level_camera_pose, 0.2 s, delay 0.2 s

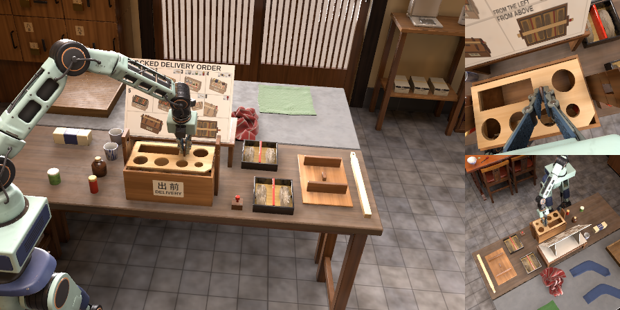R -130 954 1383, 1 94 34, 100 1 -6, 7. Base. Camera 1931, 3 58 82, 100 -5 0
R468739596501594534600501494007 B500500500

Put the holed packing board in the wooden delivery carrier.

R468742596501594534600501494000
